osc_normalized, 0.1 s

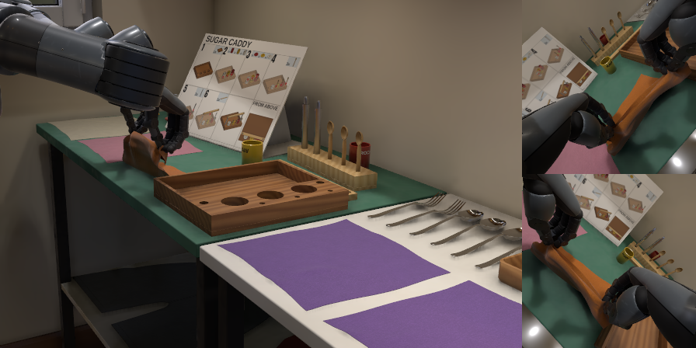R 444 -96 893, -16 -3 -99, 97 17 -17, 0, tips 19 49 118, 25 61 125, 6 54 123, -13 53 121. L 445 78 892, -18 3 -98, -97 17 18, 0, tips 17 -52 121, 25 -64 123, 6 -51 123, -13 -56 121. Base. Camera -118 -1432 1264, 50 82 -29, 86 -51 2

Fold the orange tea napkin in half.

[0.000, 0.000, 0.000, 0.000, 0.000, 0.000, 1.00, 0.000, 0.000, 0.000, 0.000, 0.000, 0.000, 0.000, 0.000, 0.000, 0.000, 0.000, 0.000, -0.008, 0.002, -0.009, 0.005, 0.013, 0.000, 1.00, 0.000, 0.000, 0.000, 0.000, 0.000, 0.000, 0.000, 0.000, 0.000, 0.000, 0.000, 0.000, 0.000, 0.000, 0.000]
